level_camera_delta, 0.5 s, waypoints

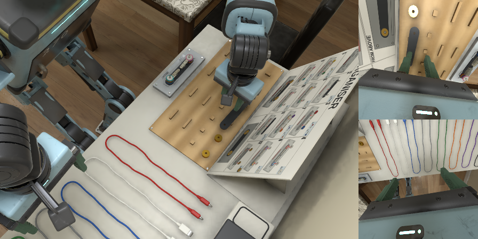R -189 541 141, 1 100 1, -53 1 -85, 110. L 157 764 453, -1 100 0, -76 -1 65, 32. Base. Camera 813, 2 89 46, 100 -2 0

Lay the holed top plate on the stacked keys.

R500500500 L515511486500500499500 B500500500
